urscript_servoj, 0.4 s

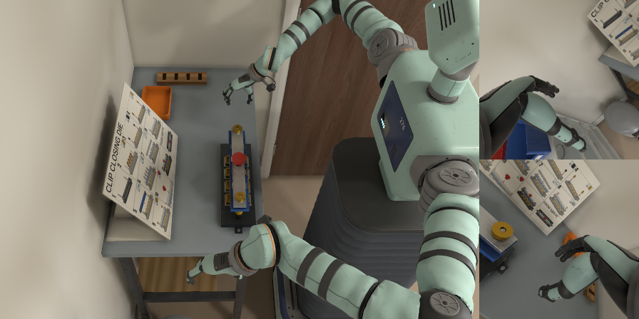R joints 29 85 -55 115 51 -48 76, 422 -377 159, 0 1 -100, 100 -3 0, 56, tips 13 5 104, 20 74 105, 6 73 105. L joints 86 86 -90 112 83 -58 73, 498 321 324, 0 0 -100, -100 0 0, 81, tips 13 10 103, 18 -89 104, 3 -90 105. Torso joints 368. Base. Camera 504 681 1195, -6 -61 -79, -100 3 5
servoj([0.5135, 1.4828, -0.9663, 2.0024, 0.8951, -0.8458, 1.3295]) # right
rq_move(78) # right
set_thumb([0.013, 0.005, 0.104]) # right
set_index([0.020, 0.074, 0.105]) # right
set_middle([0.006, 0.073, 0.105]) # right
servoj([1.5081, 1.5036, -1.5782, 1.9607, 1.4483, -1.0119, 1.2709]) # left
rq_move(0) # left
set_thumb([0.013, 0.010, 0.103]) # left
set_index([0.018, -0.089, 0.104]) # left
set_middle([0.003, -0.090, 0.105]) # left
set_torso([0.368])
set_base([0.000, 0.000, 0.0000])

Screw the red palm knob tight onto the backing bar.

servoj([0.4970, 1.5634, -1.0115, 1.8585, 0.9906, -0.5988, 1.0634]) # right
rq_move(76) # right
set_index([0.021, 0.074, 0.105]) # right
set_middle([0.005, 0.073, 0.105]) # right
servoj([1.5075, 1.5026, -1.5787, 1.9594, 1.4480, -1.0116, 1.2706]) # left
set_base([0.000, 0.000, -0.0004])
